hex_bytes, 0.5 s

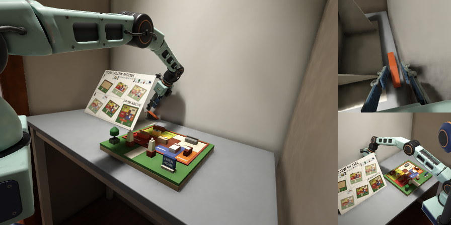R -84 203 927, -41 82 40, 53 -14 83, 42. Base. Camera 283, 2 24 97, 100 -10 0

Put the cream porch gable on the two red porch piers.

7597B89047F08137F8B1B800800800
